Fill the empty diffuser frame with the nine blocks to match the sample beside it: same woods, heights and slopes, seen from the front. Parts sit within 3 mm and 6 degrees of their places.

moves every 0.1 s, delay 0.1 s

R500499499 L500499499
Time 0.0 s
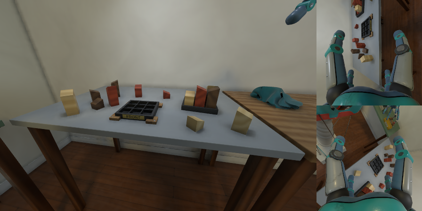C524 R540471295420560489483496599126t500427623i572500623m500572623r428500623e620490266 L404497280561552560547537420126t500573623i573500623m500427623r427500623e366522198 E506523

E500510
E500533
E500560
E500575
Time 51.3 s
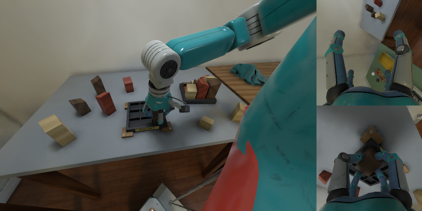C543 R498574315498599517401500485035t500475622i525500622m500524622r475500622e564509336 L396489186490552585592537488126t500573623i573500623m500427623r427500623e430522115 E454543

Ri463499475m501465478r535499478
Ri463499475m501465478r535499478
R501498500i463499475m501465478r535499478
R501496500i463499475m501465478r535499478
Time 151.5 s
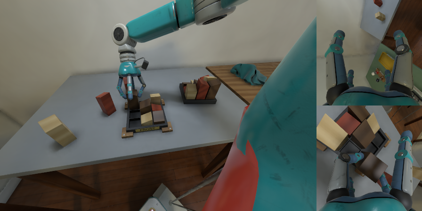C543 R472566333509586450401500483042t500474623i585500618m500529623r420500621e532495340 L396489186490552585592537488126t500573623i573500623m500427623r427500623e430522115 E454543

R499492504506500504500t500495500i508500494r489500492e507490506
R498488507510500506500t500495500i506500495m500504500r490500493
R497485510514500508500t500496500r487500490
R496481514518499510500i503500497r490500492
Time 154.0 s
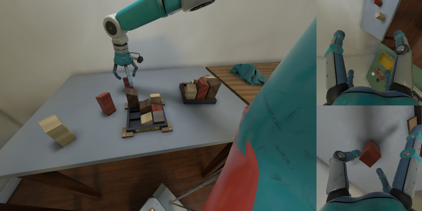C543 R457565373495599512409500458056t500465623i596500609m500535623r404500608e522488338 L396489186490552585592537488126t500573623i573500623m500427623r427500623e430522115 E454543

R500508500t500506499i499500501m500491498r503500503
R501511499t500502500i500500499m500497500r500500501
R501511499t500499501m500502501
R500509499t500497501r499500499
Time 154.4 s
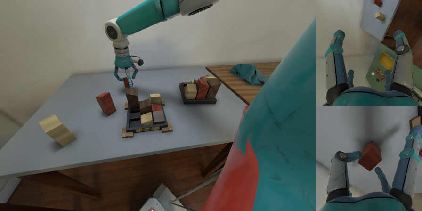C543 R457569373495599512409500459047t500469623i595500610m500530622r404500609e521490337 L396489186490552585592537488126t500573623i573500623m500427623r427500623e430522115 E454543

R500506500i502500498
R500503500i502500498
Ri502500498m500501500
hold
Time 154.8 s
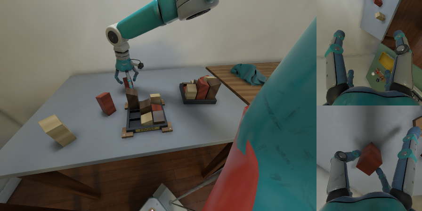C543 R457572373495599512409500459053t500466623i592500612m500533623r405500610e519492336 L396489186490552585592537488126t500573623i573500623m500427623r427500623e430522115 E454543

Ri502500498
Rt500505500i504500496m500495500
hold
Rt500506500m500495500
Rt500506500m500495500
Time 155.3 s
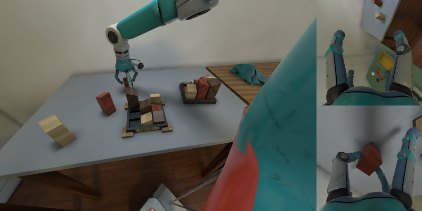C543 R457572373495599512409500459044t500471623i592500612m500529623r405500610e519492336 L396489186490552585592537488126t500573623i573500623m500427623r427500623e430522115 E454543

Rt500505500m500495500
Rt500503499m500495499r499500499
Rt500512495i502500498m500483493r501500500
Rt500520490i499500500m500472485r503500503
R501497500i497500502r505500504
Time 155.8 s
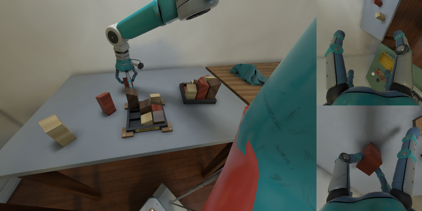C543 R457572373495599512409500459037t500475623i591500613m500526623r407500611e519492336 L396489186490552585592537488126t500573623i573500623m500427623r427500623e430522115 E454543

R501490499t500519491i497500503m500473486r505500504
R501481499t500520490i498500502m500472485r505500504
R501471498501499501500i499500501m500471485r505500503
R502463496502498503500r503500502
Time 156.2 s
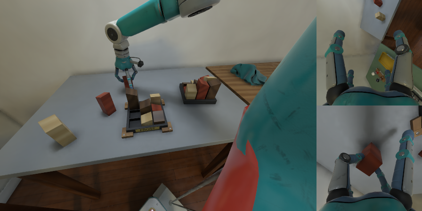C543 R457567373495599512409500459036t500476623i587500616m500525622r412500616e523488339 L396489186490552585592537488126t500573623i573500623m500427623r427500623e430522115 E454543

R504459490505494505500e530472518
R506459483508490508500i499500501r504500502
R508463477512487510500
R510468471514485511500
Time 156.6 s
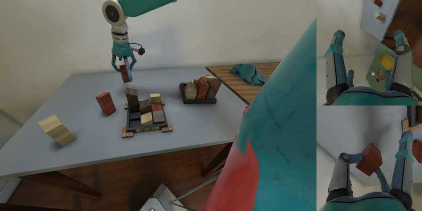C543 R459550369484597520414496449036t500476622i585500617m500525622r417500618e538477346 L396489186490552585592537488126t500573623i573500623m500427623r427500623e430522115 E454543

R510474467515482510500r504500502
R511479465516481509500
R511482462515480507500r504500502
R512484459514479503500
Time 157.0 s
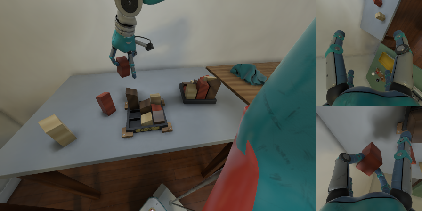C543 R462540357465587534428498431036t500476622i584500618m500525622r421500620e549472348 L396489186490552585592537488126t500573623i573500623m500427623r427500623e430522115 E454543

R512487458512478498500
R512490458508478494500
R512492460503478489500r502500501
R511495462500479486500
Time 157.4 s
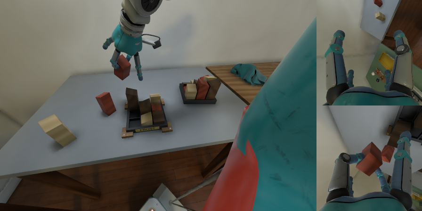C543 R467535340455582535454512412036t500476622i584500618m500525622r423500621e554470348 L396489186490552585592537488126t500573623i573500623m500427623r427500623e430522115 E454543

R510499464496479484500
R509502466493480482500
R508506468491481482500e479490499
R507511470490481483500
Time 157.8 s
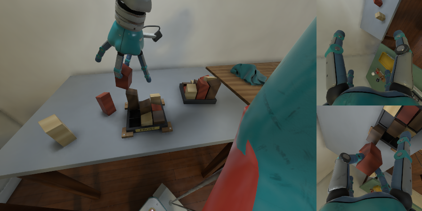C543 R471535324466592519486515402036t500476622i584500618m500525622r424500622e549465348 L396489186490552585592537488126t500573623i573500623m500427623r427500623e430522115 E454543

R506520475491484486500
R505528480492487489500
R503529488495492493500
R502525495498497497500
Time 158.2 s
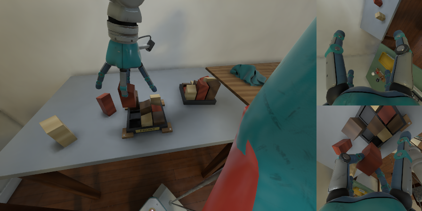C543 R475547312486599499514501401036t500476622i584500618m500525622r425500622e539469347 L396490186490552585592537488126t500573623i573500623m500427623r427500623e431523115 E454543

R502518498
R500510499500500500500
R500504500
hold
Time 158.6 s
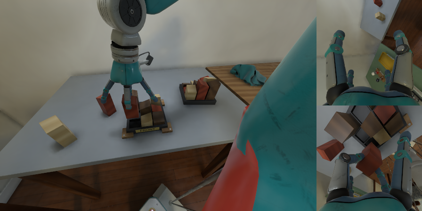C543 R475554311488599498515500401036t500476622i584500618m500525622r425500622e538473346 L396490186490552585592537488126t500573623i573500623m500427623r427500623e431523115 E454543

hold
hold
hold
R499501499
R499505499501499500500
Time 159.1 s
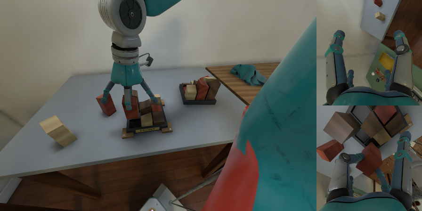C543 R475554311488599498515500401036t500476622i584500618m500525622r425500622e538474346 L396490186490552585592537488126t500573623i573500623m500427623r427500623e431523115 E454543

R500510499
R500514500
R500516500
R500516500
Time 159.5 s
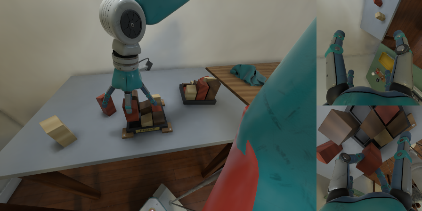C543 R474560311488599499516501401036t500476622i584500618m500525622r425500622e537477346 L396490186490552585592537488126t500573623i573500623m500427623r427500623e431523115 E454543

R501513499
R501509500
R500504500
R500502499
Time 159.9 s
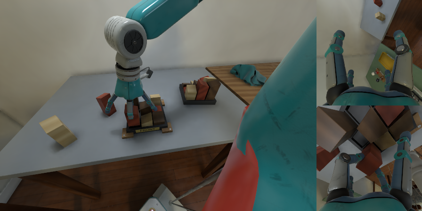C543 R475565311488599499516501401036t500476622i584500618m500525622r425500622e536480345 L396490186490552585592537488126t500573623i573500623m500427623r427500623e431523115 E454543

hold
hold
hold
hold
hold
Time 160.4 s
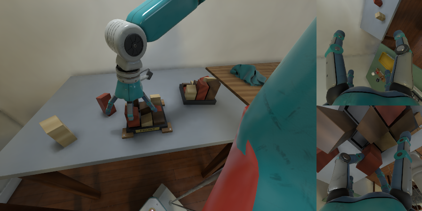C543 R474566311488599499516501401036t500476622i584500618m500525622r425500622e536481345 L396490186490552585592537488126t500573623i573500623m500427623r427500623e431523115 E454543

hold
R501499500501500499500
R502501500
R501503499
R501505499
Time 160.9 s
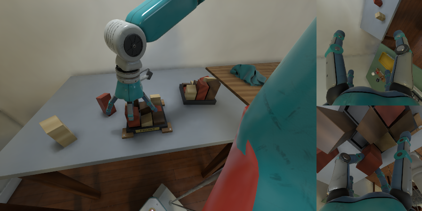C543 R475566311489599500516502401036t500476622i584500618m500525622r425500622e536481345 L396490186490552585592537488126t500573623i573500623m500427623r427500623e431523115 E454543

R501505500
R500504500
R500504500
R500504500
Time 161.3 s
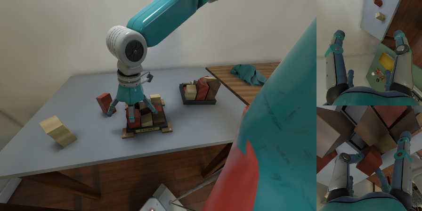C543 R475569311489599500516502401036t500476622i584500618m500525622r425500622e536483344 L396490186490552585592537488126t500573623i573500623m500427623r427500623e431523115 E454543

R500504500
R500503500
hold
hold
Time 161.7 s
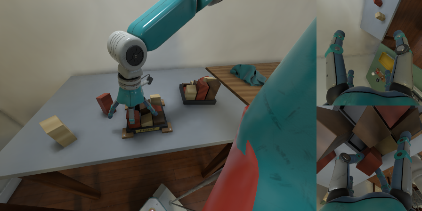C543 R475571311489599500516502401036t500476622i584500618m500525622r425500622e535484344 L396490186490552585592537488126t500573623i573500623m500427623r427500623e431523115 E454543

R501500499t500515493m500477490
Rt500505498m500492497
Rt500499500i501500500m500501500
R501499500t500498500m500502500
R501498500t500497500m500503500
R500496500t500497500m500504500
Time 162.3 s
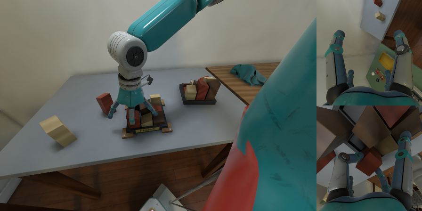C543 R475571311489599500516502401041t500473623i584500618m500527623r425500622e536484344 L396490186490552585592537488126t500573623i573500623m500427623r427500623e431523115 E454543

R499491500t500496500i506500496m500504500r490500494
R498486499t500496500i509500493m500504500r488500493
R493478498500503500500t500495500m500504500r488500493
R487472496500506500500i504500497r489500493e489484501
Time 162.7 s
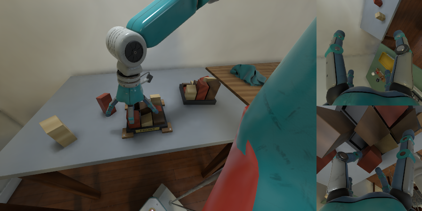C543 R474568311489599500516502401048t500469623i589500615m500531623r418500618e536482344 L396490186490552585592537488126t500573623i573500623m500427623r427500623e431523115 E454543

R477466494500510501500i504500497r491500493
R469462492500513501500r493500494
R463461490501515501500i503500497m500501500
R461464490501517500500i503500497
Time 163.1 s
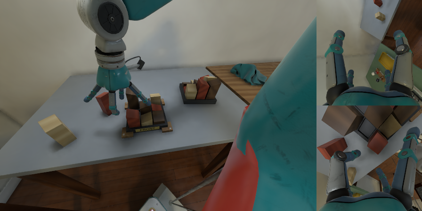C543 R463551308488599502499502400055t500466623i593500612m500534623r407500612e525473343 L396489186490552585592537488126t500573623i573500623m500427623r427500623e430522115 E454543

R458466489500518501500i503500497
R457468488500518502500
R456471488501519502500i505500495
R454475488501519502500
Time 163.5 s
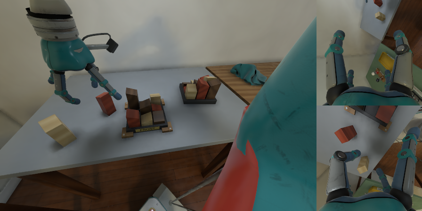C543 R445537303487599506473502404055t500466623i592500612m500534623r407500612e510469335 L396489186490552585592537488126t500573623i573500623m500427623r427500623e430522115 E454543

R452483487500520502500i503500497
R452493487500520503500i503500497e463499468
R459513489500518503500
R467531491501514503500
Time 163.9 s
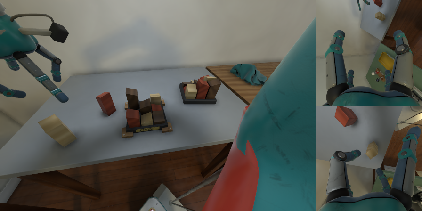C543 R427532298487599509449501414055t500466623i592500612m500534623r407500612e498468326 L396489186490552585592537488126t500573623i573500623m500427623r427500623e430522115 E454543

R481541495501508502500i505500495
R491541497500504501500
R498536499i503500497
R500528500i503500497
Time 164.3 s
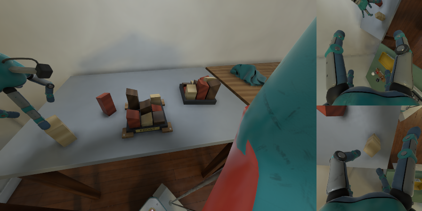C543 R417548296486598511437500423055t500466623i593500611m500534623r407500612e490478315 L396490186490552585592537488126t500573623i573500623m500427623r427500623e431523115 E454543

R500518500
R500510499
R500503500
hold
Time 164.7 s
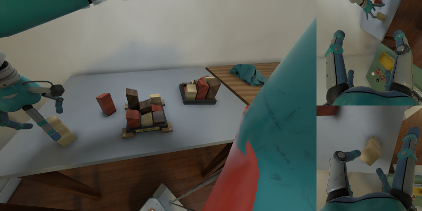C543 R417557296486598511437500423055t500466623i592500612m500534623r407500612e490484312 L396489186490552585592537488126t500573623i573500623m500427623r427500623e431523115 E454543

hold
hold
hold
R500504500t500502500m500497500
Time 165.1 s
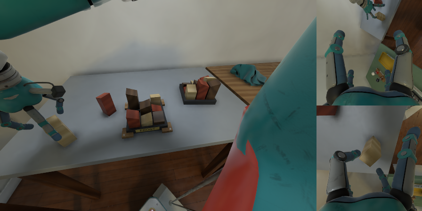C543 R417557296486598511437500423055t500466623i592500612m500534623r407500612e490484313 L396489186490552585592537488126t500573623i573500623m500427623r427500623e431523115 E454543

R500510500501500500500t500506499i502500498m500491498r498500498
R500513500t500502500i504500497m500497500r497500497
R500513499t500498501m500502501
R500511500t500497501i503500497
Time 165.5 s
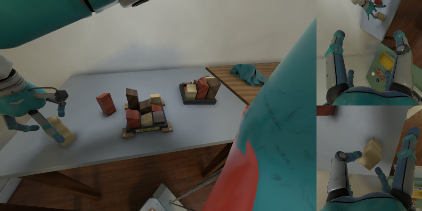C543 R417562296486598512437501423047t500469623i593500612m500530622r408500612e490487310 L396489186490552585592537488126t500573623i573500623m500427623r427500623e431523115 E454543

R500508500i503500497
R500504500i503500497
Ri502500498
hold
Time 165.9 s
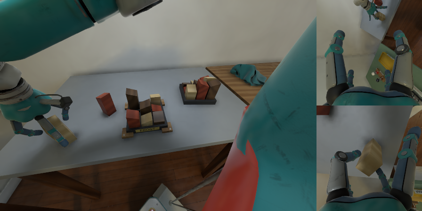C543 R417565296486598512437501423053t500467623i593500611m500533623r408500612e489489309 L396489186490552585592537488126t500573623i573500623m500427623r427500623e431523115 E454543

R501498499
Ri502500498
Ri502500498
Rt500505500i505500496m500495500r496500496
hold
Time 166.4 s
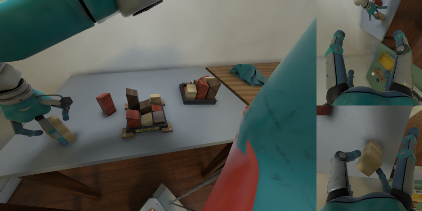C543 R417565296486598512437501423053t500467623i591500613m500533623r408500612e489489310 L396489186490552585592537488126t500573623i573500623m500427623r427500623e431523115 E454543

Rt500506500m500494500
Rt500506500m500494500
Rt500505500m500494500
Rt500507497i500500499m500489496r497500497
